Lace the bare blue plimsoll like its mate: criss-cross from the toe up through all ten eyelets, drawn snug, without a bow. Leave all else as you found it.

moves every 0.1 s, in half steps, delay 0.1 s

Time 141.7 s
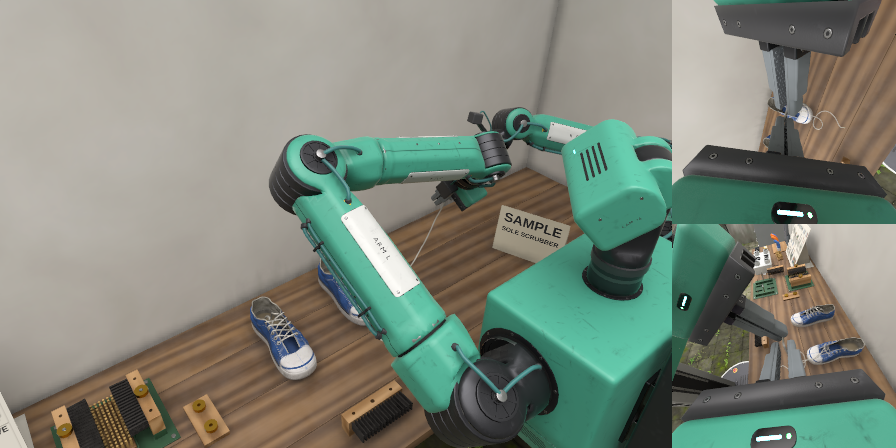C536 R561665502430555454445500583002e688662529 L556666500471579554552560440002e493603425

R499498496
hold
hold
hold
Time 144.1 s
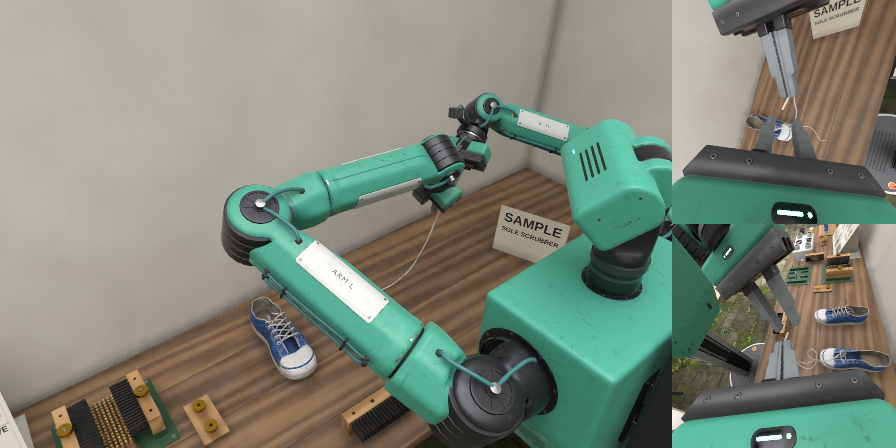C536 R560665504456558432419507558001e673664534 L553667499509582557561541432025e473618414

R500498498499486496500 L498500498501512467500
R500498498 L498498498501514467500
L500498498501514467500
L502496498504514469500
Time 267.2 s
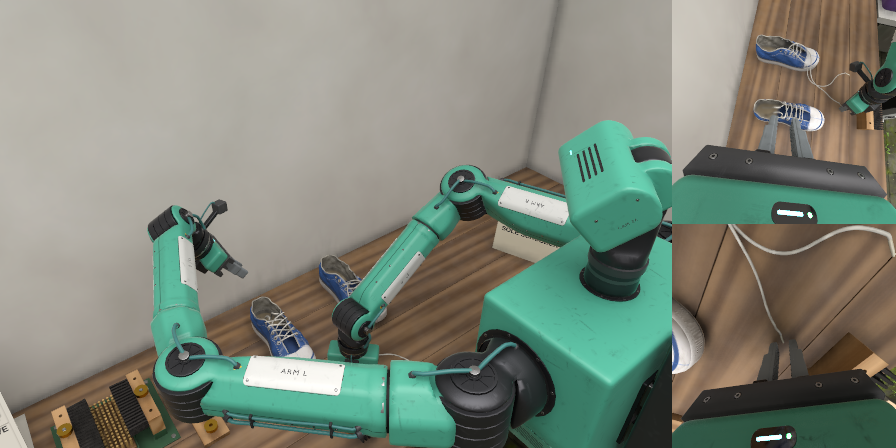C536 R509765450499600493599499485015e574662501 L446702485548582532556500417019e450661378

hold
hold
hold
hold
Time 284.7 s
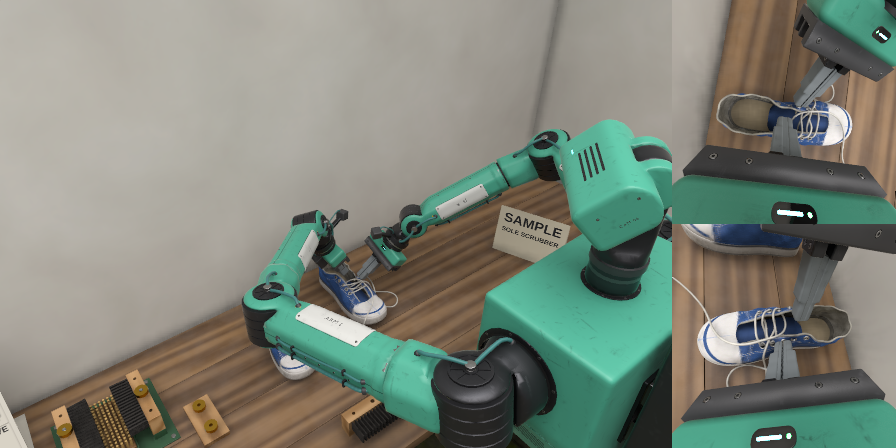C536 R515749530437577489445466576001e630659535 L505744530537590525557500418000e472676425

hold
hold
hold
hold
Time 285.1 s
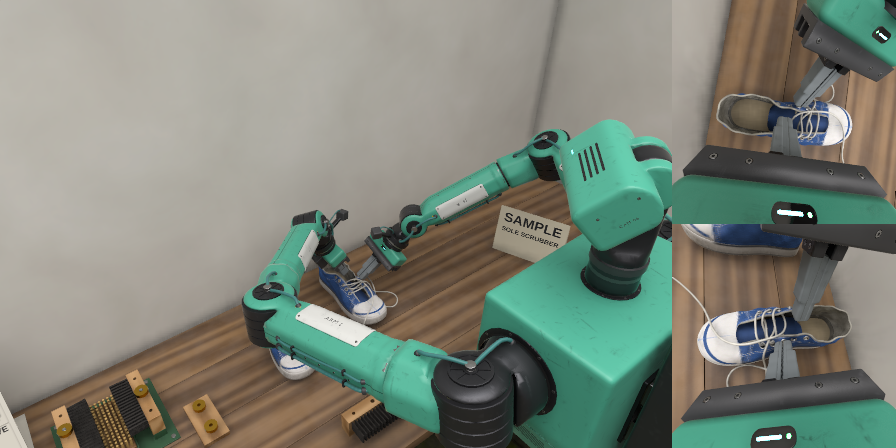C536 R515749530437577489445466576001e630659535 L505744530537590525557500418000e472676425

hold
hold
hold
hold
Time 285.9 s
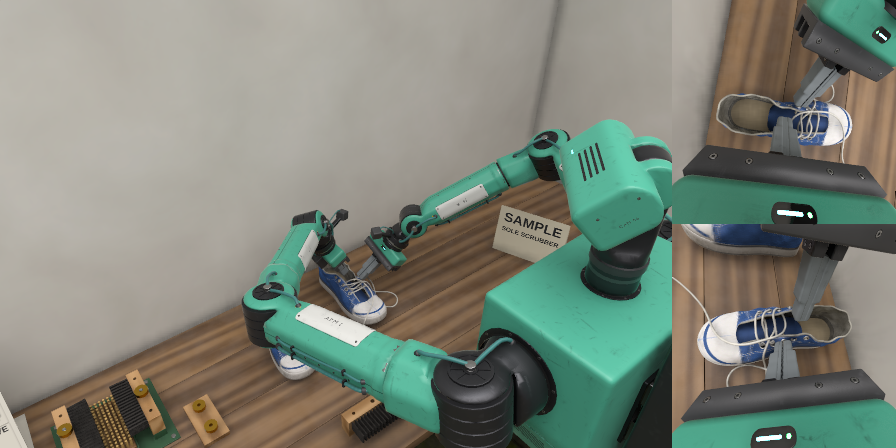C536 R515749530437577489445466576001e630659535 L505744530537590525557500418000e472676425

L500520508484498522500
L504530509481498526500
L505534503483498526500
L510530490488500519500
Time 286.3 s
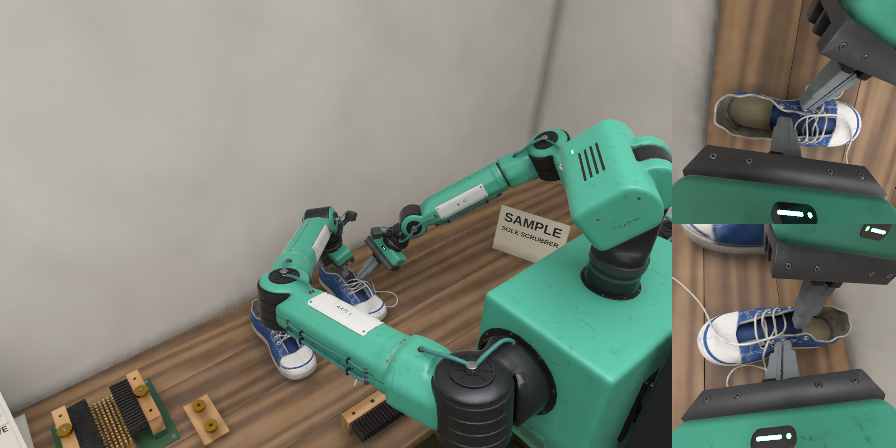C536 R515749530437577489445466576001e630659535 L505749532522596515557499418000e478673432

L514520481492500512500
L515508474495500507500
L515500474498500502512
L509498484
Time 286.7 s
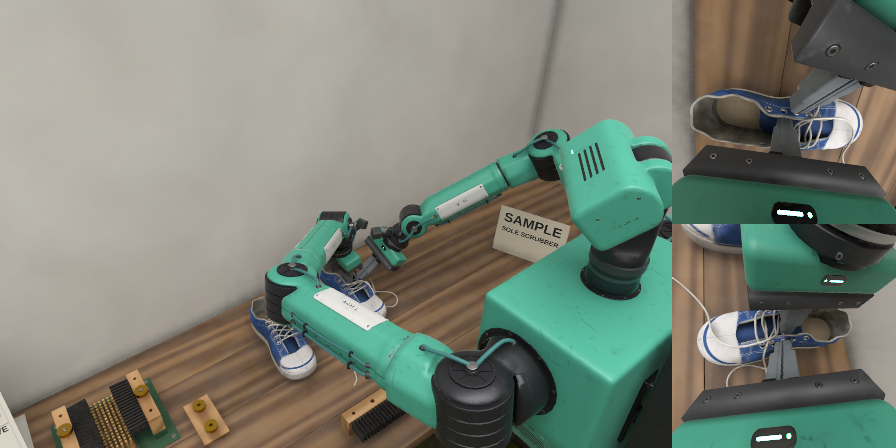C536 R515749530437577489445466576001e630659535 L508753528514598510557500418000e481673435

hold
hold
L504498497
L506496499507500492500
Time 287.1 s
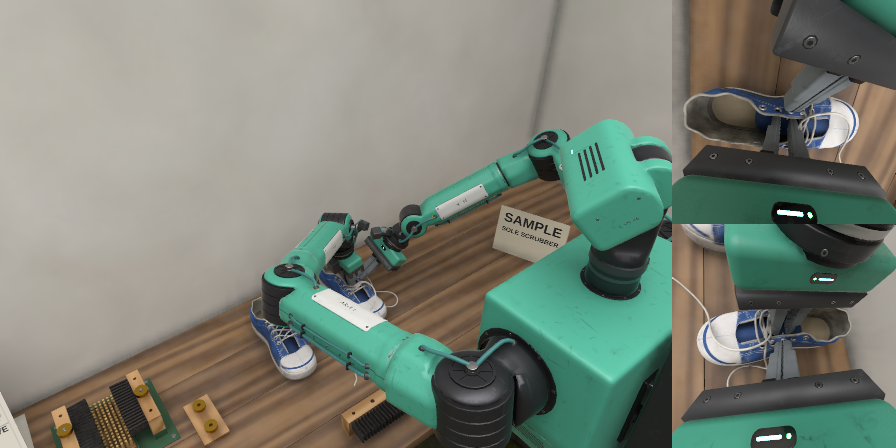C536 R515749530437577489445466576001e630659535 L508753527515598510557500418012e480672434

L507496503511500485500
L507496505514500481500
L509496502512500481500
L506498501508500488500
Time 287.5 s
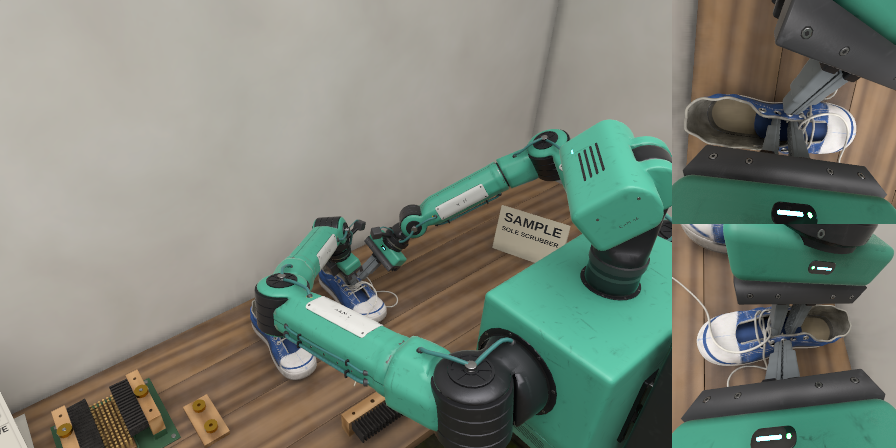C536 R515749530437577489445466576001e630659535 L510753528525595518557500418012e477675430

L504498499
hold
L502498498500500500488
hold
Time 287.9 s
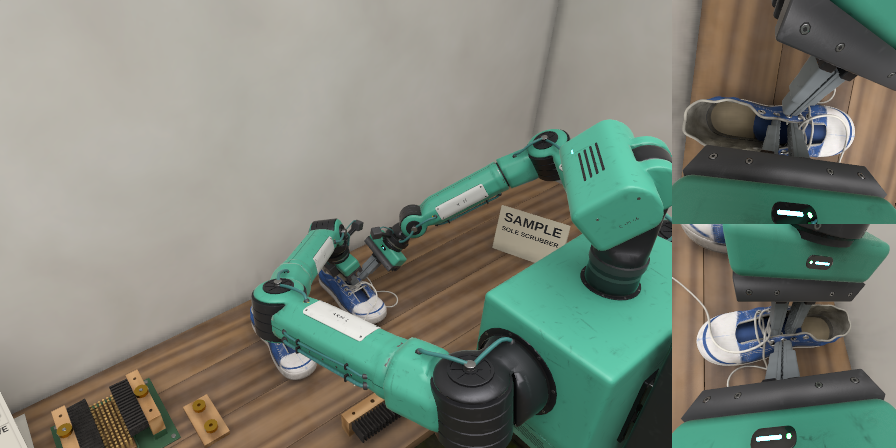C536 R515749530437577489445466576001e630659535 L511753528529594520557500418010e476677429

hold
L500498498
hold
hold
hold
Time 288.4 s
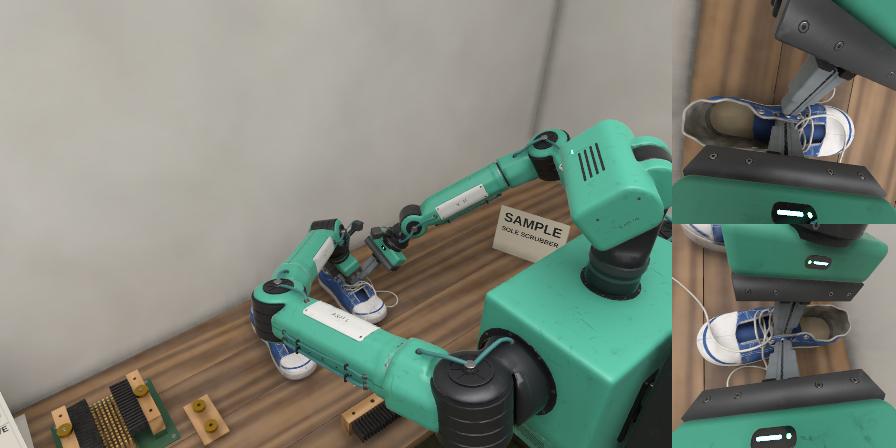C536 R515749530437577489445466576001e630659535 L511753528529594519557499418002e476677429

R501498496500498500511
hold
hold
hold
R505498497 L500498498499500504500
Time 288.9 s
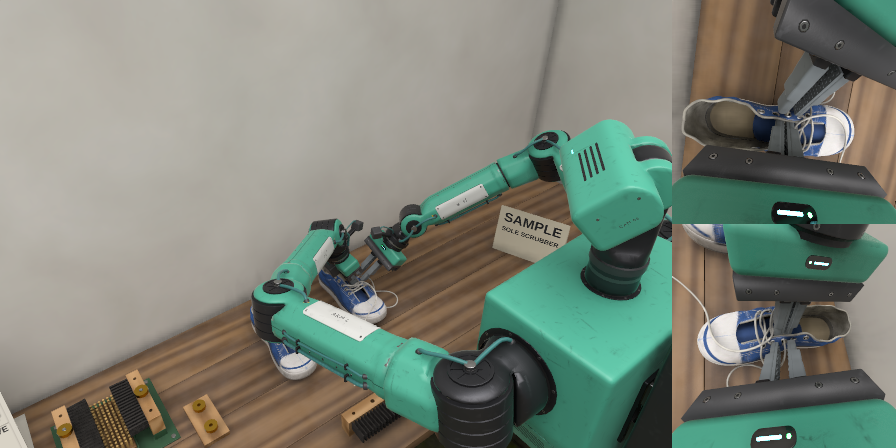C536 R515749530437577488444466576011e630659535 L511753528529594519557499418002e476677429

R515496501497498505500 L497500496494500511500
R523492503493496508500 L497500495489500515500e520480527
R526490507491496508500 L497500496487500517500
R524488507489496506500 L497500495488500519500
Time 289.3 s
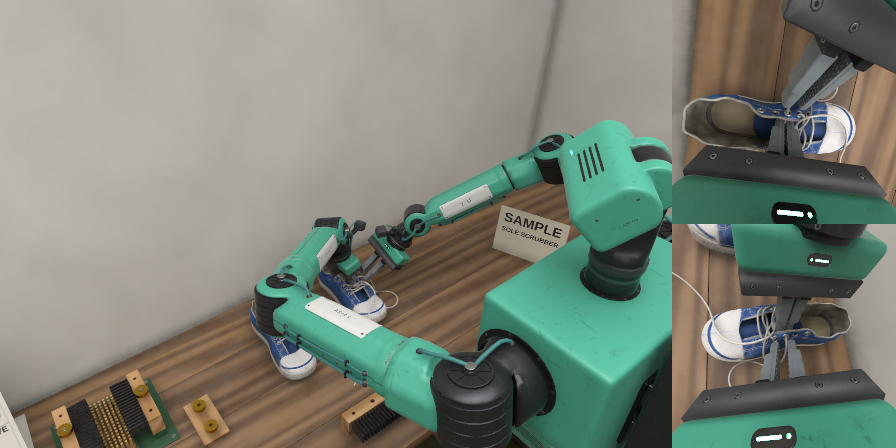C536 R517749530435575485444466576012e635663536 L510753528523596515557500418002e477674431

R523492512487496507500 L494502493487500517500
R521492514485496505500 L494502493487500517500
R519492514483496506500 L497502495488500519500
R517490515483496506500 L497500495488500519500
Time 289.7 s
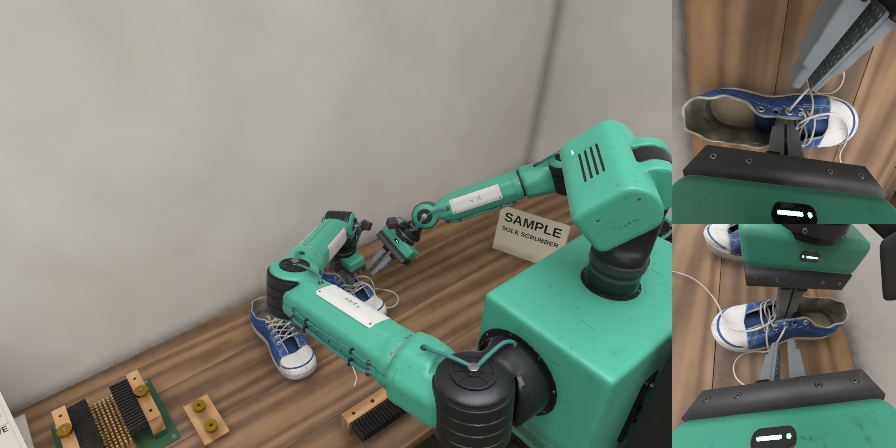C536 R522747533432570476443471577012e645672536 L509754527509599506557500418002e482670436

R516492519482496502500 L495498495487498517500
R513490522482496502500 L497498495487500517500
R510490520482496502500 L496498493488500519500
R496490531483498495496 L492498500493500514500
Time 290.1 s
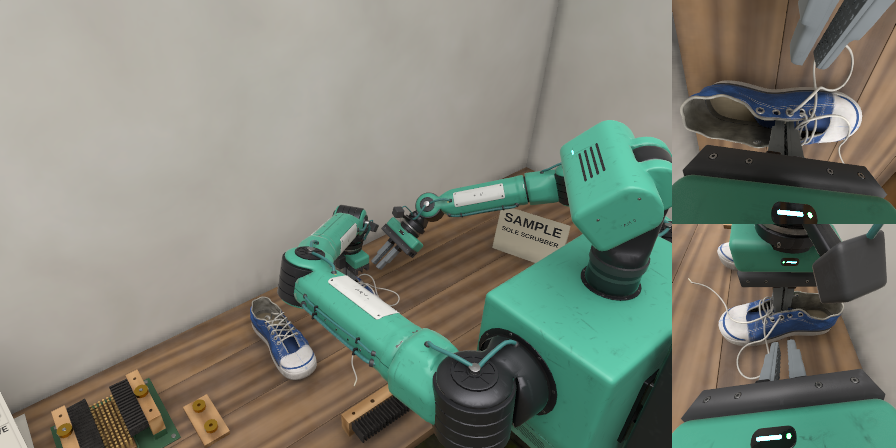C536 R526745538432564465442481579012e649680535 L508754526496600496557500418002e488668442

R468486552486500482500 L485494515498500502500
R451484559489500478500 L477486527506500491500
R453486549494502479500 L472474534514500481500
R470490531499502484500 L476462530516500480500
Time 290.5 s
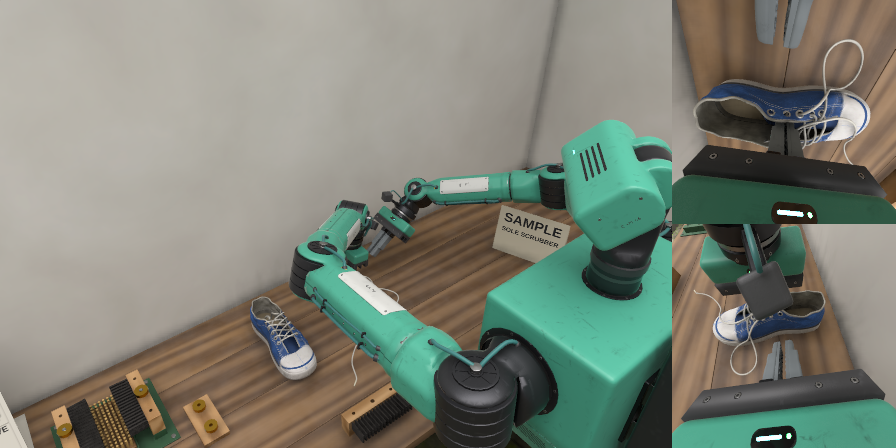C536 R521743549438566457440495580005e636680534 L505753530493600494557500418002e492668445

R488492513 L489454515511500485500
L496458503507500492500
L500478498
R500498498 L500494498
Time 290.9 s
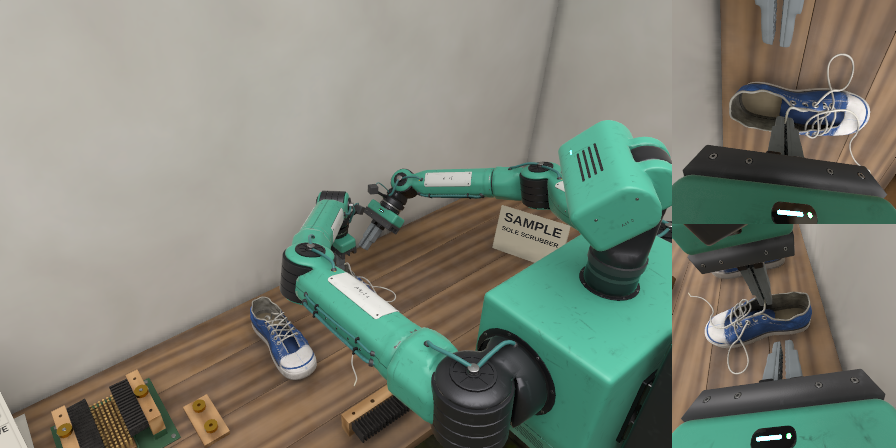C536 R517742553443569457440500580005e627678532 L501745534504600503557500418002e488666442

hold
hold
hold
hold
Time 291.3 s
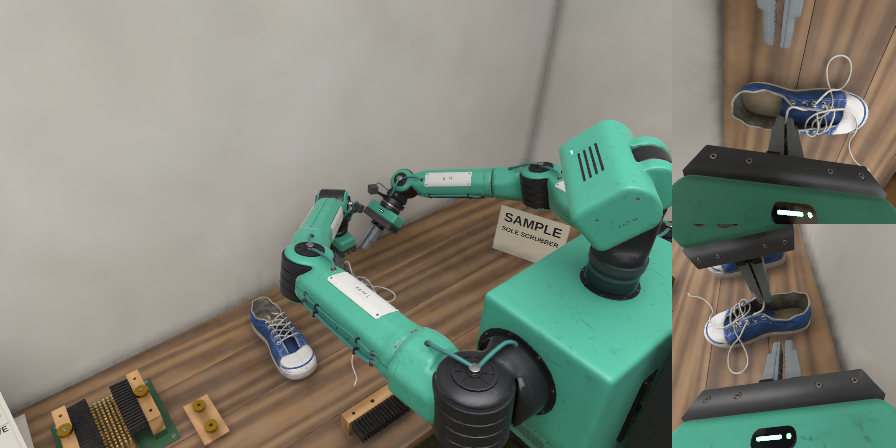C536 R516742553442569457440500580005e627678532 L501744535504600503557500418002e488666442

hold
L499498496
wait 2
L501498496
R499496496 L501496494
R487494488507500492500e471480498 L508490480504494497500
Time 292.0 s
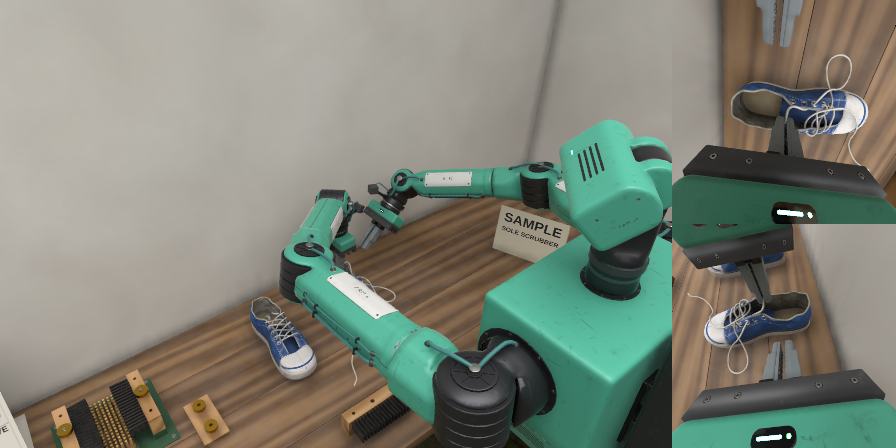C536 R517742553442569457440500580005e627678532 L501744534504600503557500418002e488666442

R474492481515500483500e456462493 L519482463505488495500
R464486473519500476500 L528470439507482492500
R461488471521500471504 L537462423508476490500
R461490471521500471504 L539458420508474490500
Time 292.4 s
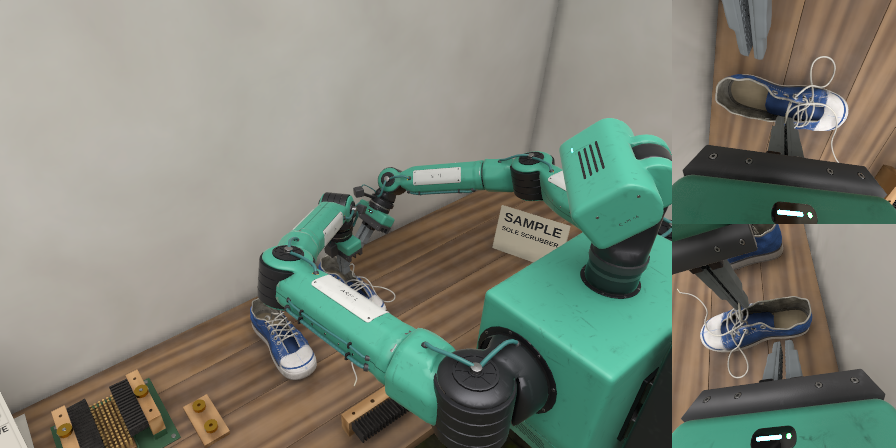C536 R510740549453581465440500580005e620671531 L506740525507599508566501425002e479662434

R462494473521500473500 L538456429506476491500
R466514474519500476500 L532456448504480491500
R468538476518500478500 L524456466505486493500
R471558477514500481500 L518458478504490497500
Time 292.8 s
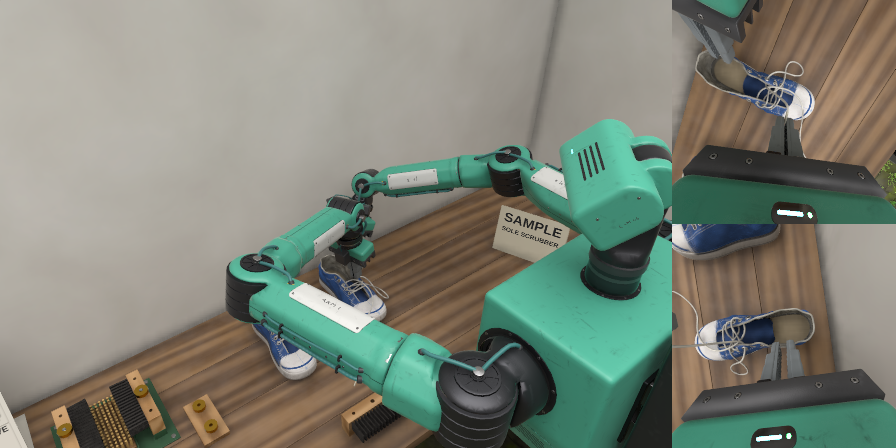C536 R502742544471593478440500580009e604663526 L513730511512598515578500437002e468656421

R475566479511502485500 L515460483502492498500
R487560484508502490503 L515460485504494497500
R494548491505500495503 L515460485504492497500e496478491
R501538496504500499494 L517454482504492497500
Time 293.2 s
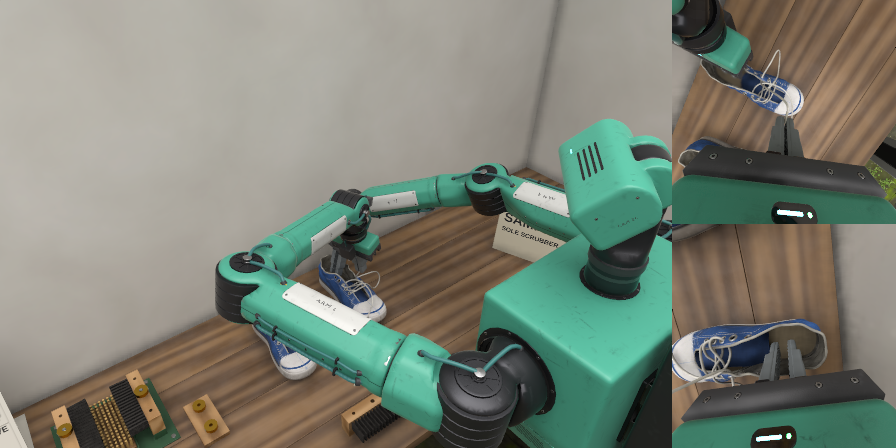C536 R497756540481597485440501580012e591670517 L516722508513597518581500442002e465651417

R504532497 L520444477504490497500
R504518499500500500500 L524430466504486497500
L528420457505484497500
R502506498 L527416454505484497500
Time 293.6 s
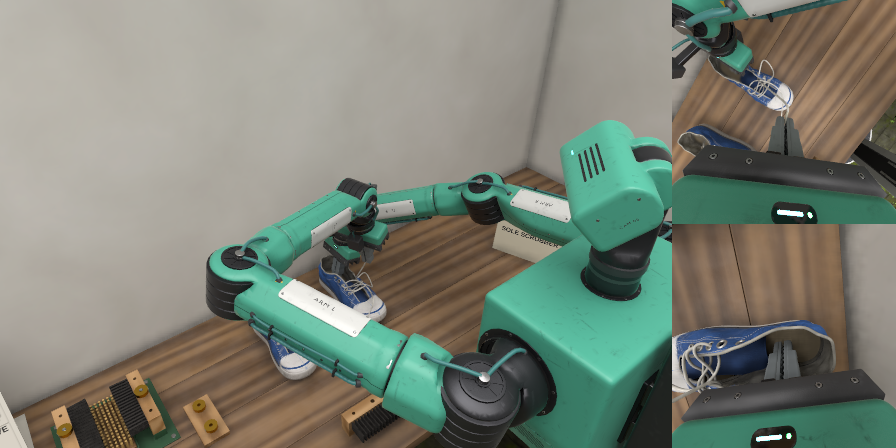C536 R497761540481597485440500580002e588674514 L520708502513597523587500450002e463644412

L529414451504484497500
L529414451504482497500e497448466
L529412451505482497500
L529414451504482497500
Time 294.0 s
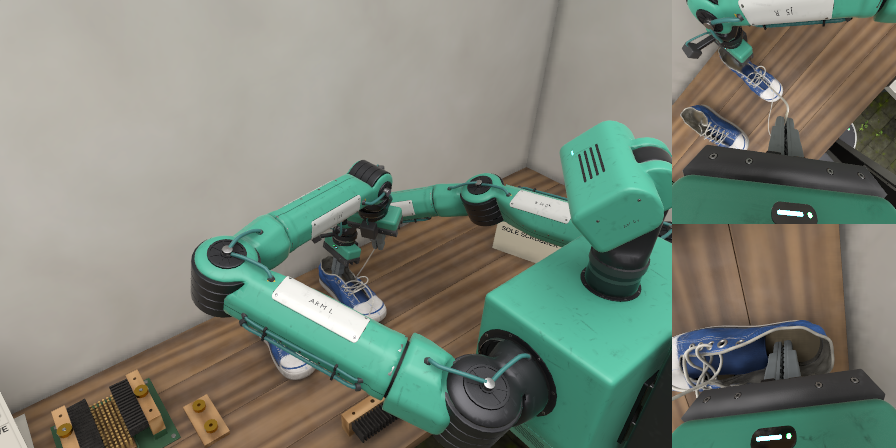C536 R497761541481597485440500580002e588675514 L526690491512595528592500462002e461633404

L527416454504484499500
L523434463504488499500
L517450472502490498500
L509472486502494498500
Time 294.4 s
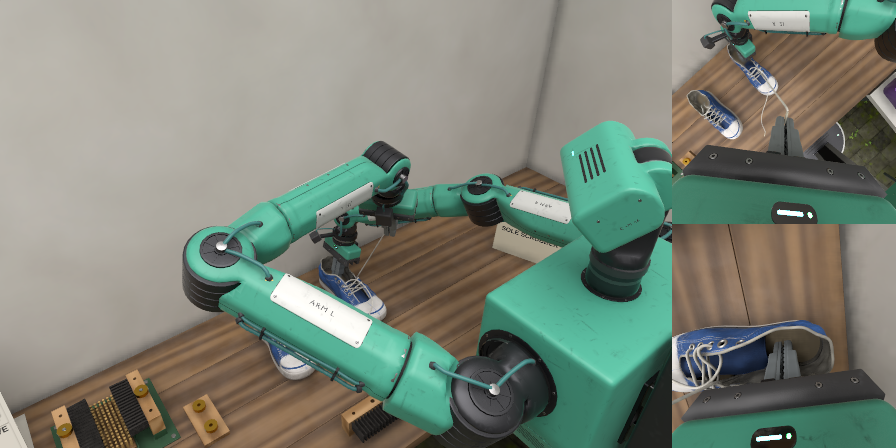C536 R497761541481597486440500580002e588675514 L530674482509594533596500472002e461624397

hold
hold
L502498500
hold
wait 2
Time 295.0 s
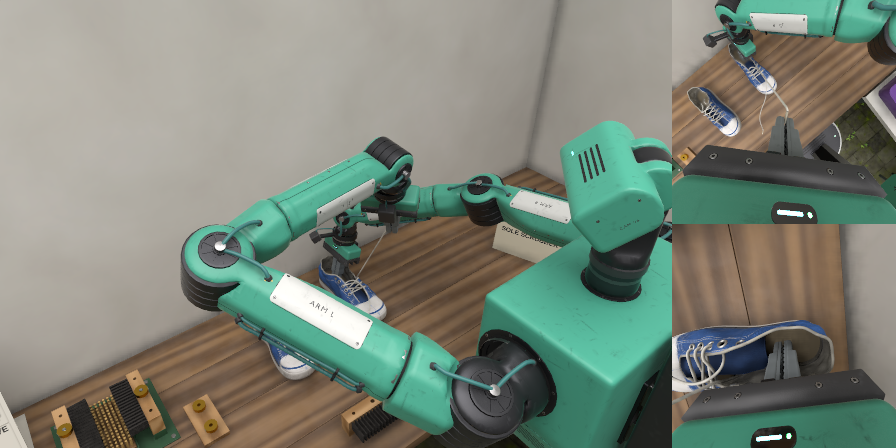C536 R497761541481597486440500580002e588675514 L531672481509594533597500474002e461622395

hold
L502500502
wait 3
R504484497 L507522505498498500500
R504458497 L514550509496494501500e506510527
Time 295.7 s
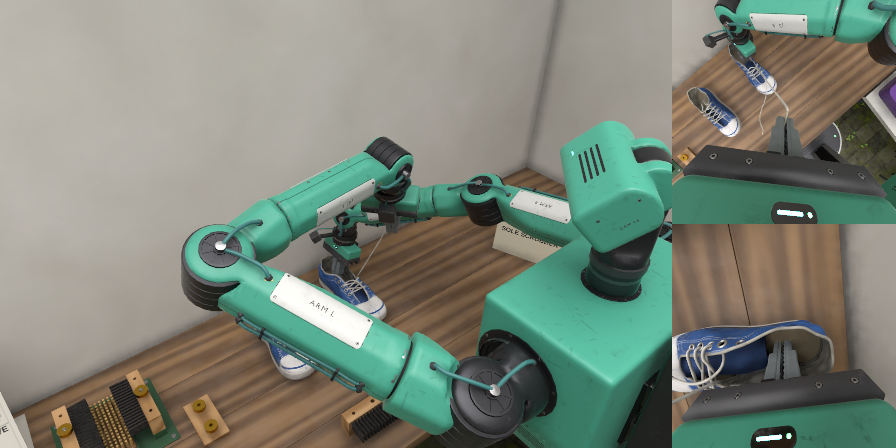C536 R497761541481597486440500580002e588675514 L531672481509594533597500474002e462622396

R511428504497500505500 L519576514494492501500e511516543
R522410510494500509505 L524594516492490502500
R534406517490500512500 L526602517490490502500
R541410522489500515506 L526604519490488502500
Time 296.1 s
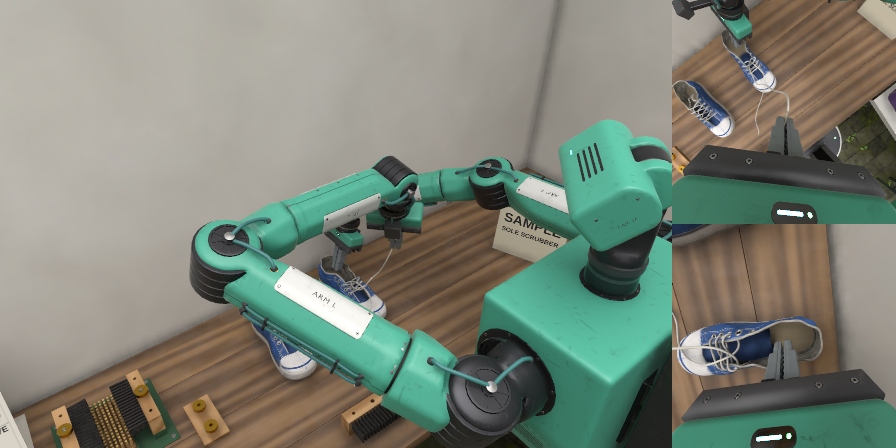C536 R499748541478596484440500580003e595666520 L534687484507595529598499480002e463626404

R555422527489500515500e576464543 L524604517492488502500
R567434529489500515505e584470540 L522604518492490502500
R574442532487498515500 L522602518492490502500
R574444534487498517504 L522600516492488502500e528550555
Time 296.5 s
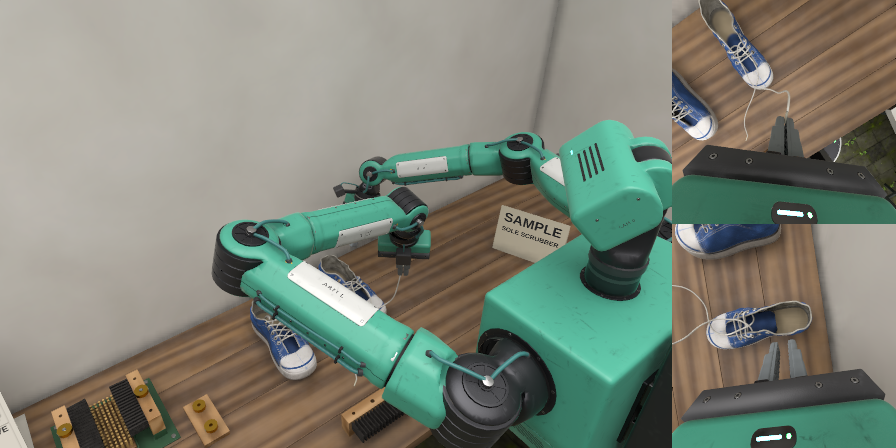C536 R510731547468592476441500580013e613656530 L539711488504597523599499488002e468636417

R575446535489500517500 L515596505492480502500e521546543
R570450530489500515503 L507584492492474502500e514546530
R556458523490500510500 L494566481494470499500e505540513
R540470514493500508500 L486548470496466499500
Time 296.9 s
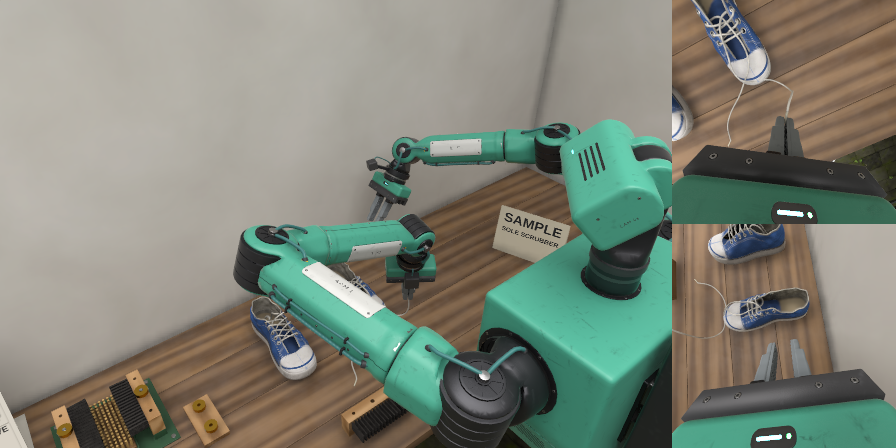C536 R526720555457584468440499580020e634654535 L543732490500599516600500502002e473646427

R517484505 L482536465496464499500
L484534464494464499500
L491534465493464497500
L500530469495464497500
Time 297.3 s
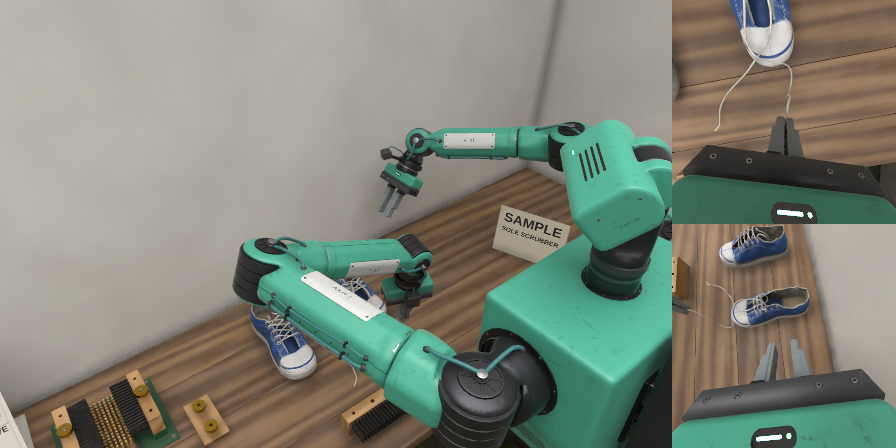C536 R531716557454582466440500580020e640654536 L540742483497599512596499529002e471652426

R502498498 L510530471496464499500
L519532474496464499500
L526532476495464497500
L528532478495464497500e511528514
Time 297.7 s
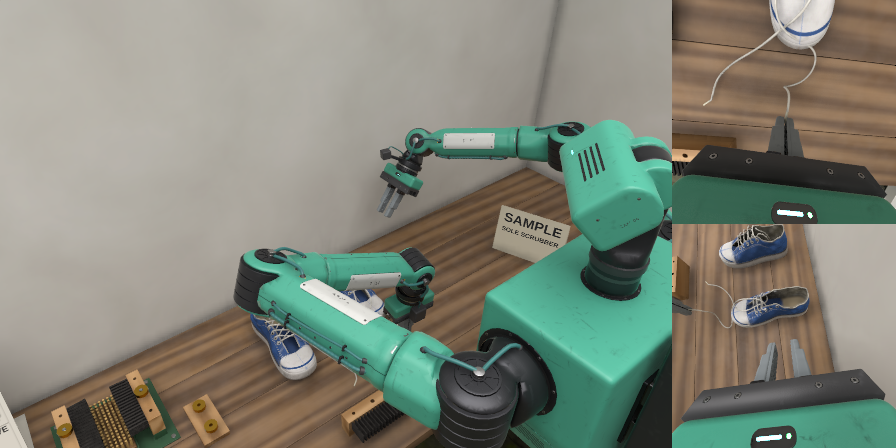C536 R531716557454582466440500580020e640654536 L541749477496600507584499554002e471658426

L527528482497464496500
L526524486497464496500
L521520492497464495500
L516514499497464495500
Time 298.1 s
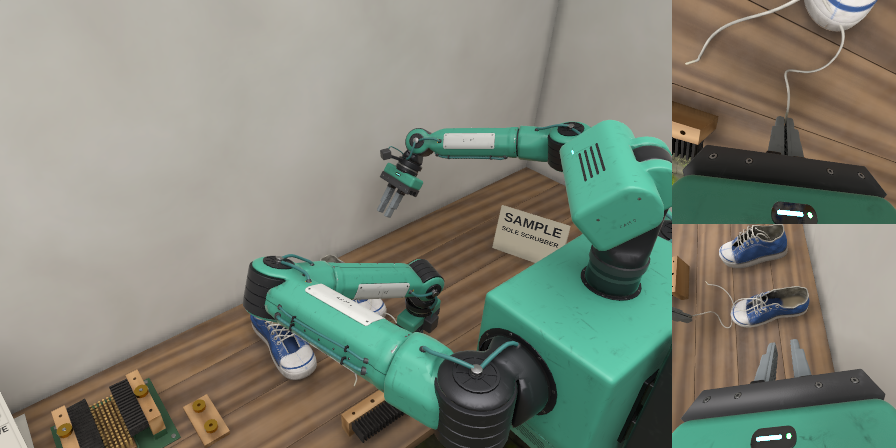C536 R531716558454582466440500580020e640654536 L547756474497600503566499575002e474664429

L511510504497464495500
L508508509499464494500
L508506509499464494500
L506506509499464496500
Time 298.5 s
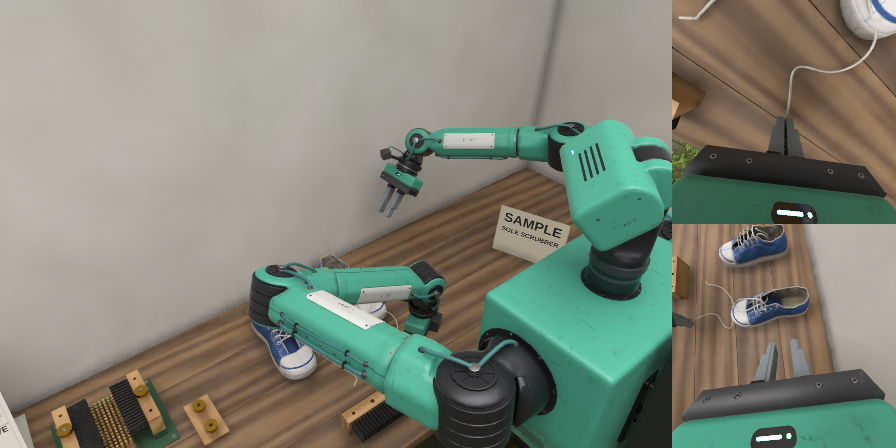C536 R531716558454582466440500580020e640654536 L550758475501600501543499590002e475670429

L506504511499464496500e505510503
L508506511499464494500
L513510512499464494500
L516516509499468494500
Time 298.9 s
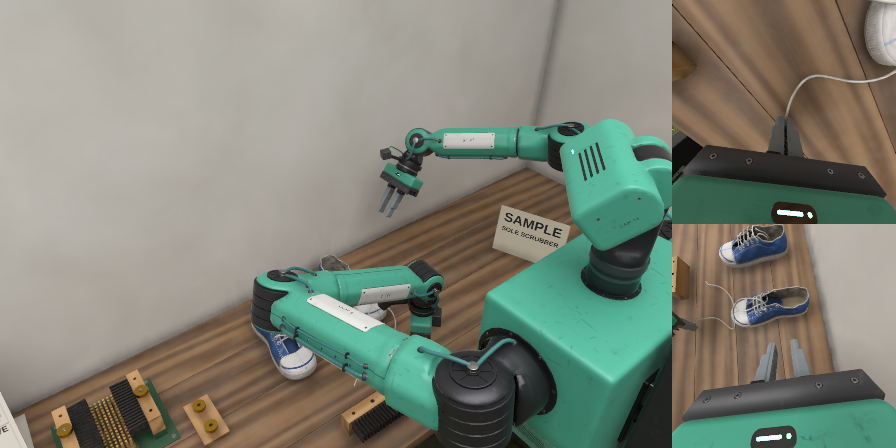C536 R531716558454582466440500580020e640654536 L552760477505600500516499599002e475673429

L520522506500482498500
L521524502500492500500
L516514499
L505504497500500500514
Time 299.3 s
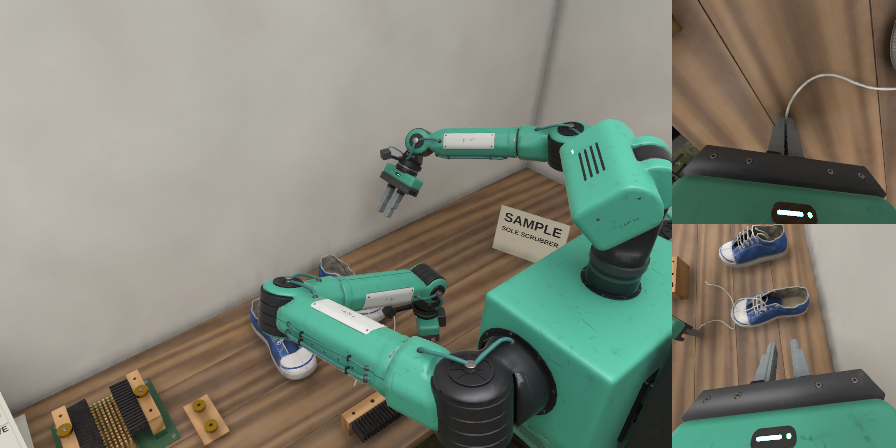C536 R531716558454582466440500580020e640654536 L556765479507600500500500600002e478678431

hold
hold
hold
hold
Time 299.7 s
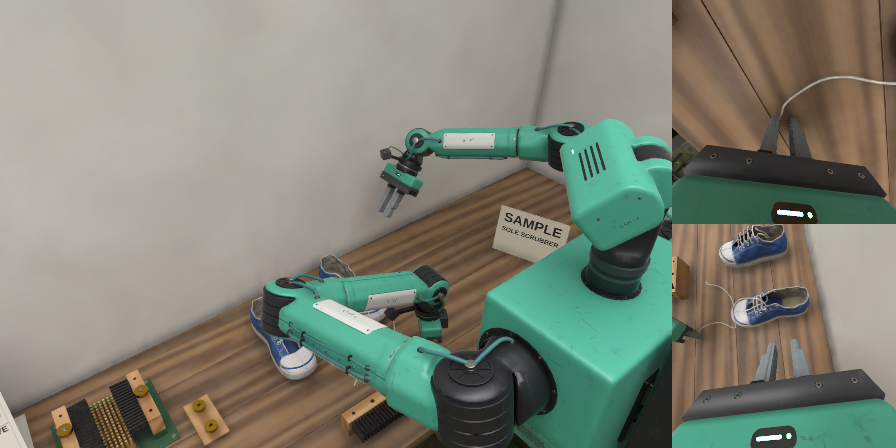C536 R531716558454582466440500580020e640654536 L557765479507600500500500600016e479679431

hold
hold
hold
L497498496
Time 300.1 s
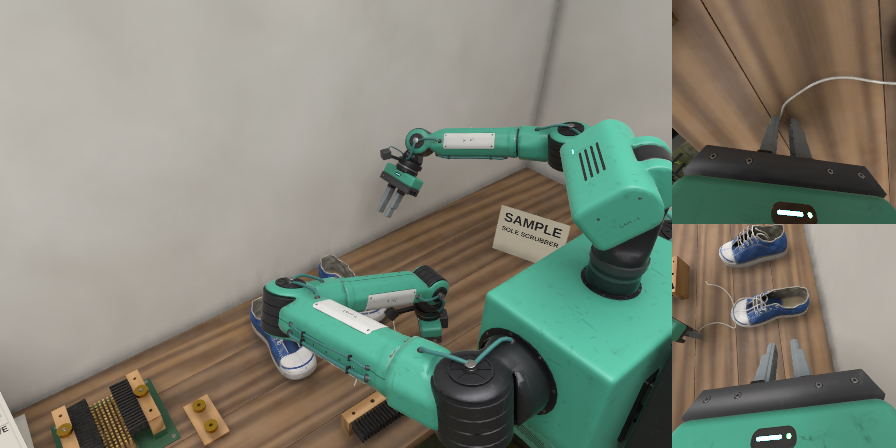C536 R531716558454582466440500580020e640654536 L557765479507600500500500600016e479679431

hold
hold
hold
hold
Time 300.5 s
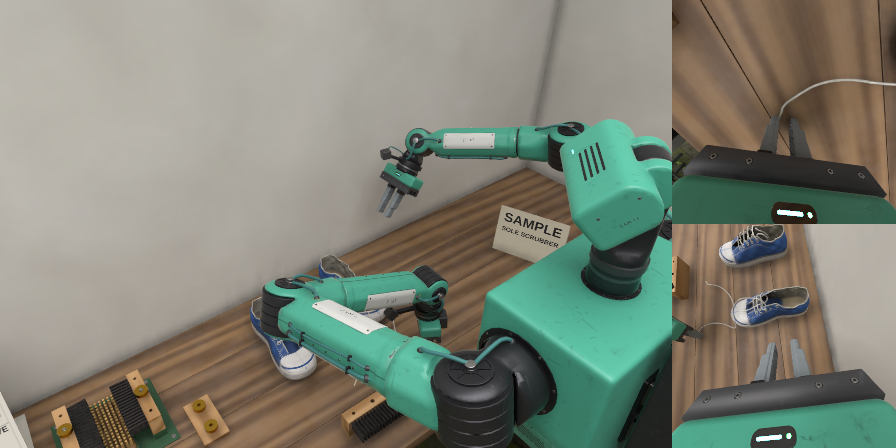C536 R531716558454582466440500580020e640654536 L556765479507600500500500600016e479679431

hold
hold
L499498496
hold
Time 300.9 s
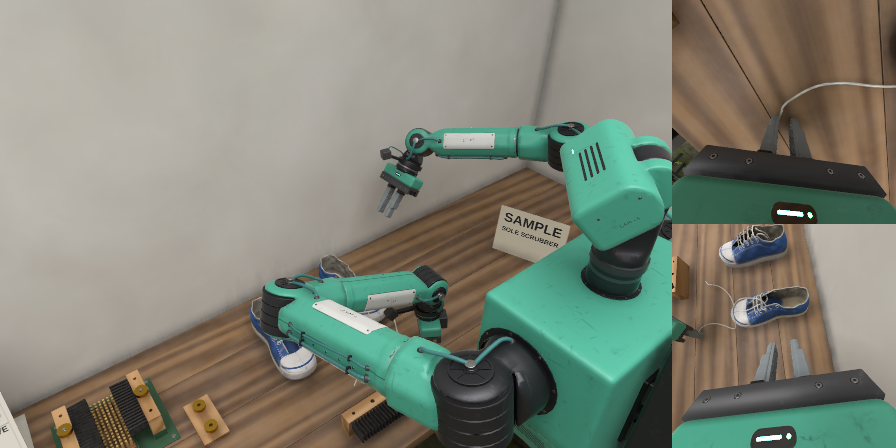C536 R531716558454582466440500580020e640654536 L556765479507600500500500600016e479679431

L500498498
hold
hold
hold
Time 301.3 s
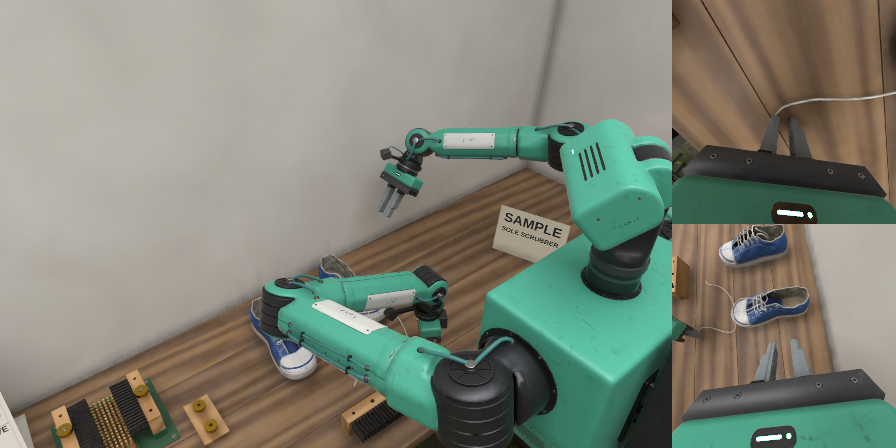C536 R531716558454582466440500580020e640654536 L556765479507600500500500600016e478679431

hold
hold
hold
hold
